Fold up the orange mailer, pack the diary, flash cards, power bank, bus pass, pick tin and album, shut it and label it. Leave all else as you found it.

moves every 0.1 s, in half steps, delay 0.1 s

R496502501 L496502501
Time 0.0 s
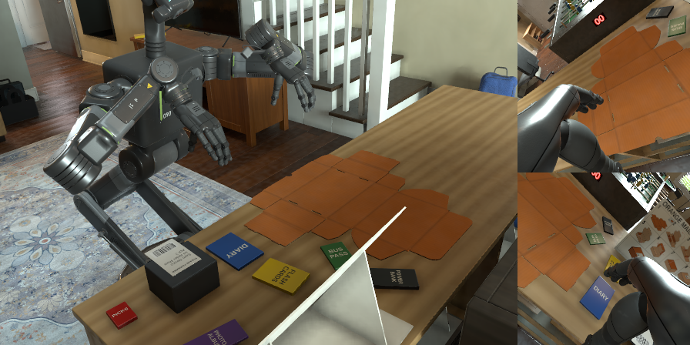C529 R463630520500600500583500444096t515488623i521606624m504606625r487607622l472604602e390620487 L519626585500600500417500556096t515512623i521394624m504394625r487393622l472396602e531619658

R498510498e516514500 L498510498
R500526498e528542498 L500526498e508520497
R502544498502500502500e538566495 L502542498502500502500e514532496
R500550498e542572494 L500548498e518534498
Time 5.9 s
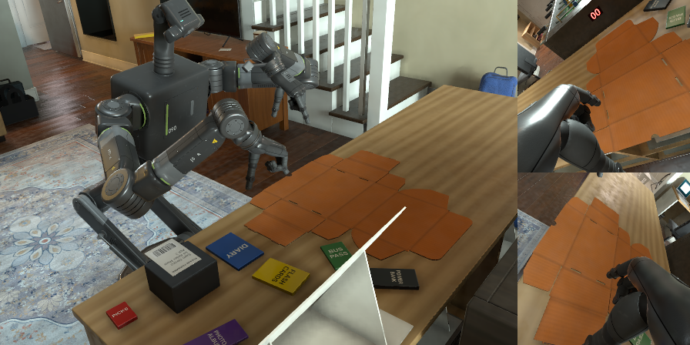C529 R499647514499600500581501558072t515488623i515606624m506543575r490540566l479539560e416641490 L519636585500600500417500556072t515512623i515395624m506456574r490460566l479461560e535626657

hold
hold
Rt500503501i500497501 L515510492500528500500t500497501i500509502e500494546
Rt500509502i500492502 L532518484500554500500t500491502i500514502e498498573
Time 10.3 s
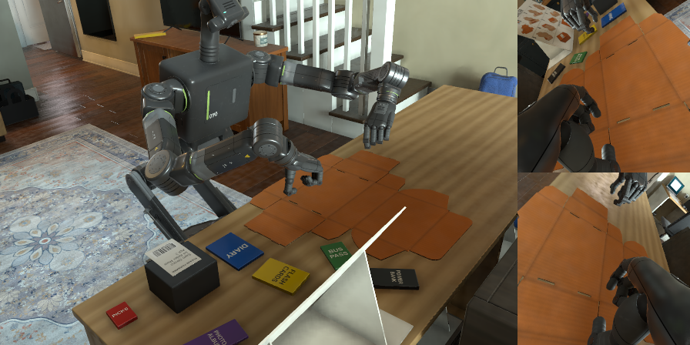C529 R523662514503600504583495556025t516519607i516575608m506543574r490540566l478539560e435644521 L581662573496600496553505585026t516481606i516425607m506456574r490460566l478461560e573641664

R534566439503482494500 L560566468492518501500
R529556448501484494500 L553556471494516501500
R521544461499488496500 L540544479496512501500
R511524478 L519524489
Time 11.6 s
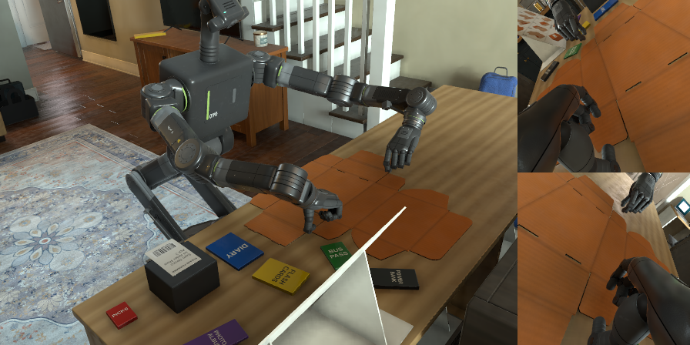C529 R532676500508599507574490567025t516519607i516575608m506543574r490540566l478539560e454640527 L595676566493599492564510576026t516482606i516425607m506456574r490460566l478461560e567639645

hold
hold
R496516503 L498516502
R498532502 L498530502
R501536504 L496536501
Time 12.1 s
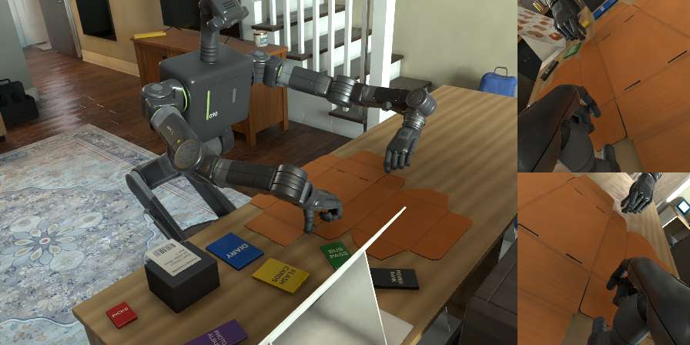C529 R532678500508599507574490567025t516519607i516575608m506543574r490540566l478539560e454640527 L595678566493599492564510576026t516482606i516425607m506456574r490460566l478461560e567640645

R503526506498500502500 L494528499502500498500
R503514510500500500500 L491516495500500498500
R506508513502500498500 L489506493496500503500
R508502513503500494500 L487500492495500505500
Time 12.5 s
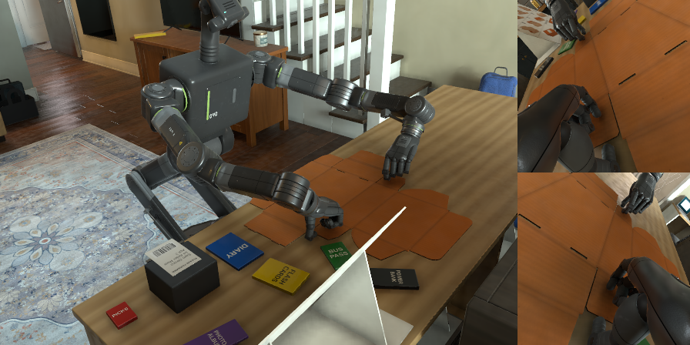C529 R533683502508599507574489566025t516519607i516575608m506543574r490540566l478539560e455643528 L594683565493599492564511576026t516482606i516425607m506456574r490460566l478461560e566643644

R508500513503500494500 L487500492495500505500
R505500509
R503500508504500497500 L492500497496500503500t501499500
R503492508511500490500t501501499 L494492497489500508500
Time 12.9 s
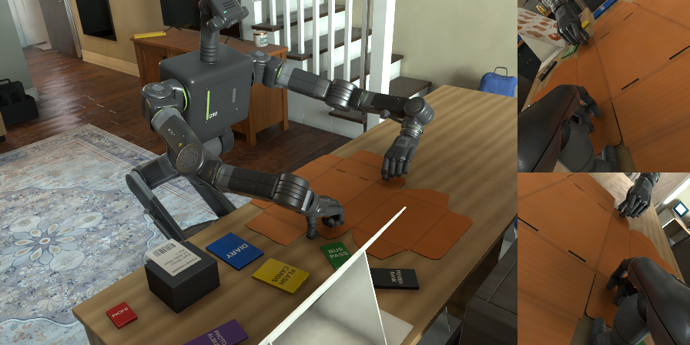C529 R534682503510599508574487566027t516517607i516575608m506543574r490540566l478539560e454644529 L593682564491599490563514576027t516483607i516425607m506456574r490460566l478461560e566643644

R501482506518500482500 L494484499480502517500
R501476506521500477500t500503498 L494476499476500519500t500497499
R501474506519500477500 L494472499476498519500
R503472510514506484500t500504498 L492470497483494512500t499496498
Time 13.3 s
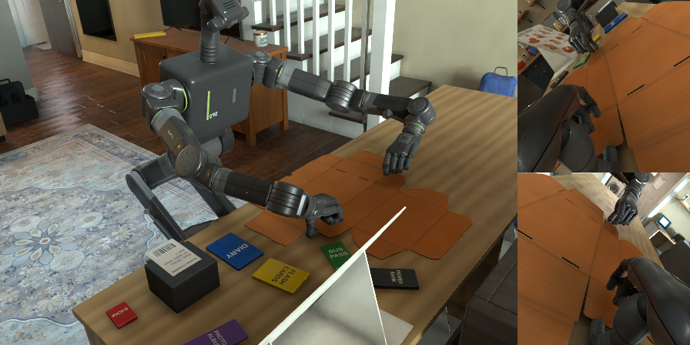C529 R534679503521596519572471563028t517516607i516575608m506543574r490540566l478539560e454644528 L592679563482596478561529574028t517484608i516425607m506456574r490460566l478461560e567645645

R508470513507512491500t500504498 L489470491491490507500t499495498e507502519
R512468515503516496500t500504498 L486468488496486503500t499495498
R515468518502516498500t500504498e477508491 L484470484498482502500
R519472520502518498500t501503498 L481472480498480502500
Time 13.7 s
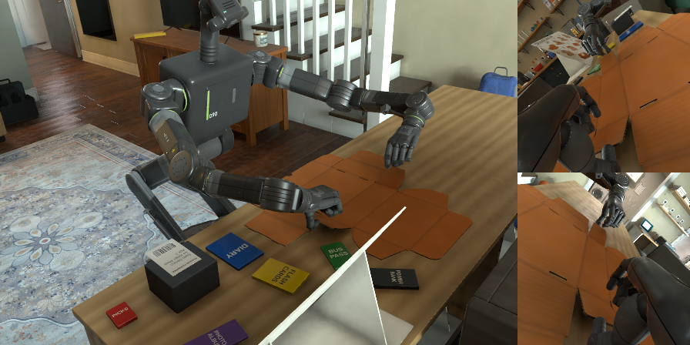C529 R536671504529593521576465555025t516519606i516575608m506543574r490540566l478539560e448648527 L591671562480594471552535577025t516481606i516425607m506456574r490460566l478461560e569646652

R521474519502520500500t501502499 L481476478500480500500
R523478521500520500500 L478476475500480500500
R525480523500522500500t501499500 L478478473500478500500
R532486526500528500500t501499501 L475486467500472500500
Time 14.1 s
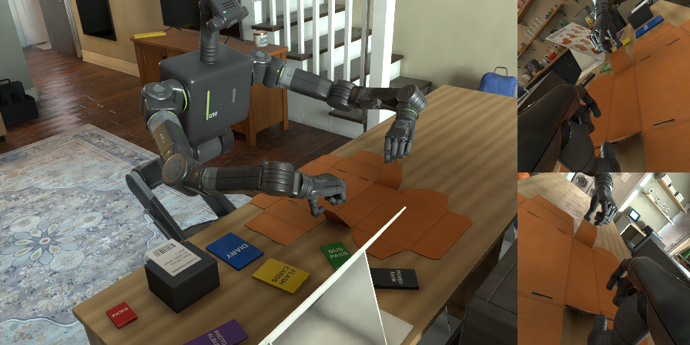C529 R540666507531594516582465544023t517521605i516575608m506543574r490540566l478539560e444650526 L588666557485594468541535584023t516479605i516425607m506456574r490460566l478461560e569648655

R538492527500534500500t500498501 L475494461500466500500t500501501
R541496533500536498500t499498501 L468498458498464500500t500502501
R541504537500536498500 L464504456498464500500
R541516537500538502500 L464516456502462500500
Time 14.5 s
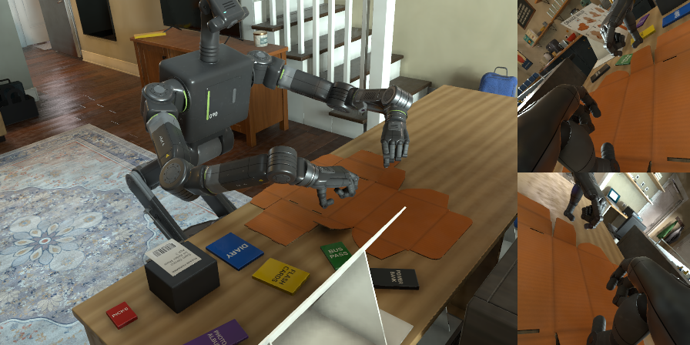C529 R548665512534594510590465526025t517519606i516575608m506543574r490540566l478539560e442653526 L584665550491594466523535591025t516480606i516425607m506456574r490460566l478461560e569650657

R541526533499540506500 L468526460508460499500t500501500
R536536528499542510500 L473536465512458498500
R529544522500542514500 L478542471512458498500
R520548517500536512500 L485548478510464501500
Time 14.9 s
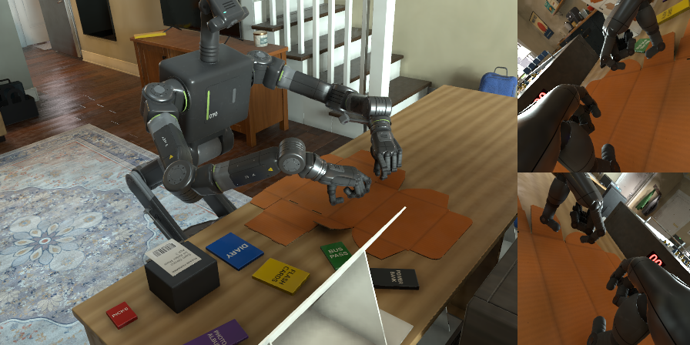C529 R555671517530595501595470500025t516519606i516575608m506543574r490540566l478539560e444655528 L578671542501596471497529596026t516481606i516425607m506456574r490460566l478461560e568651655

R516546514499526508500 L488546483508472501500e489504475
R507532507499516504500 L493532491
R503508504500504500500 L496508499
R496478501499490494500 L499480504494510499500
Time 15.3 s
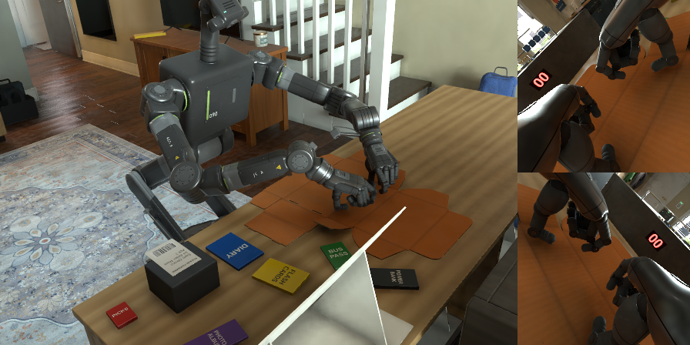C529 R558678519524597496596475485025t516519606i516575608m506543574r490540566l478539560e447658531 L577678539505597476482525595026t516481606i516425607m506456574r490460566l478461560e566652651

R490458499498476488500 L501460510488524498500
R474452487499460490500 L511452525490542499500
R461458477499446496500 L523458539496554501500
R453464466500444500500 L533462548500556500500
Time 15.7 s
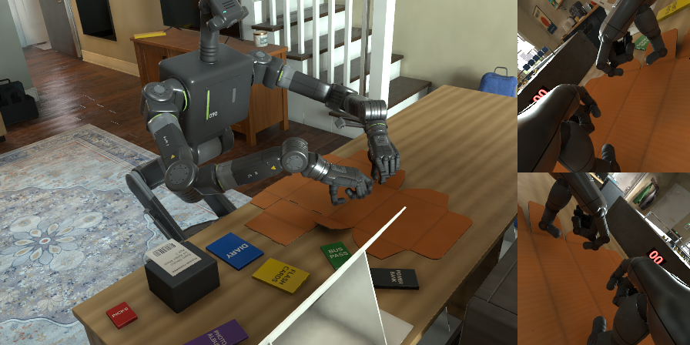C529 R554670517530596502595470509025t516519606i516575608m506543574r490540566l478539560e444654528 L579670543498596470506530595026t516481606i516425607m506456574r490460566l478461560e569649655

R451464464501448504500 L533464550504552499500
R458456469499458508500 L528456545508542499500
R469450478497470508500 L521448534510530499500
R483466490497484506500 L509464519508516497500
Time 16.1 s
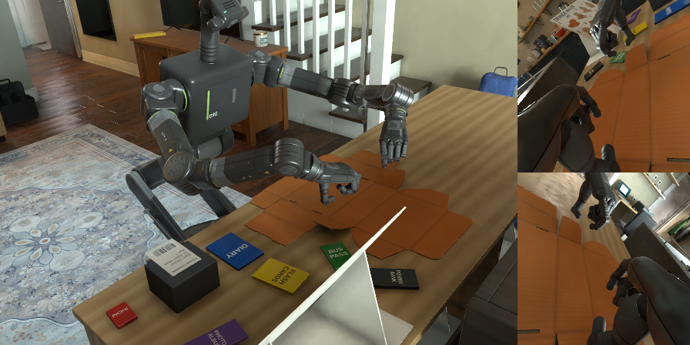C529 R547663512525596509590473535025t516519606i516575608m506543574r490540566l478539560e445648526 L584663551491596475532527591026t516482606i516425607m506456574r490460566l478461560e570645654

R492486497499494504500 L501486508
L498500502502502500500
hold
hold
